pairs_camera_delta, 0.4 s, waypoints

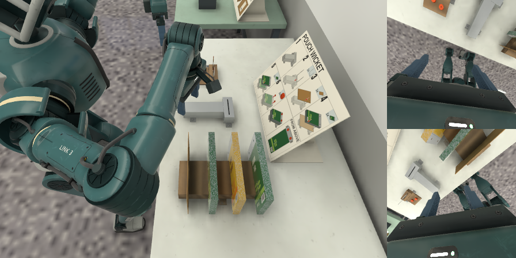R -15 -76 654, 1 50 87, -52 74 -42, 60. L -107 -330 802, 1 60 80, 15 79 -59, 105. Base. Camera 762, -1 -59 -80

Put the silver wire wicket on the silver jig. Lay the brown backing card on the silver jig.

R: position x=-1 y=+31 z=-12 rotation rx=+7.2 ry=+20.1 rz=+41.2 grip=-30 | L: position x=+44 y=-4 z=+41 rotation rx=+0.3 ry=+1.3 rz=+1.4
